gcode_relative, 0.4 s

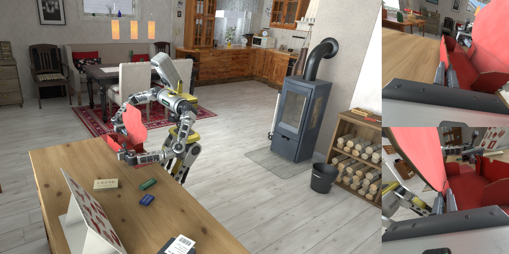R 362 -126 887, -10 99 -14, 99 10 0, 7. L 496 92 885, -2 -99 -15, -100 2 -1, 6. Base. Camera 1054 1671 1795, -53 -75 -40, -83 55 6

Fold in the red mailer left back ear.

T1 G91 G1 X-4.1 Y3.7 Z0.0 A-0.1 B0.2 C-1.0 S7.5
T2 G91 G1 X-0.9 Y1.4 Z-0.1 A-0.3 B0.1 C0.3 S0.0
